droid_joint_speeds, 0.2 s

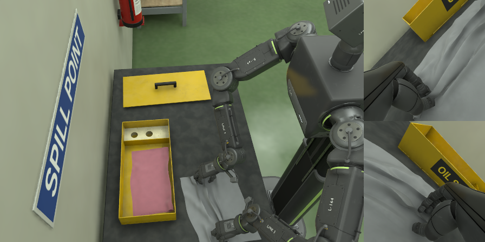R joints 58 3 -116 86 16 -75 112, 410 73 13, 2 0 -100, 100 1 2, 23, tips 13 21 104, 17 53 106, 3 61 105, -12 58 104, -25 61 94. L joints 56 64 -119 112 -11 -48 110, 371 282 13, 1 0 -100, -100 -1 -1, 7, tips 13 -27 104, 17 -39 104, 3 -54 104, -11 -41 103, -24 -43 91. Torso joints 894. Base. Camera 552 603 1152, -5 -60 -80, -100 7 1

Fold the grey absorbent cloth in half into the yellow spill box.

[0.00, 0.00, 0.00, 0.01, 0.00, -0.01, 0.00, 0.39, 0.002, -0.018, -0.003, -0.002, 0.050, -0.011, 0.000, 0.021, 0.000, 0.007, 0.004, -0.007, 0.000, 0.000, 0.000, 0.00, 0.00, 0.00, 0.01, 0.00, 0.00, 0.00, 1.00, 0.000, 0.000, 0.000, 0.000, 0.000, 0.000, 0.000, 0.000, 0.000, 0.000, 0.000, 0.000, 0.000, 0.000, 0.000, 0.000, 0.000, 0.000, 0.00]
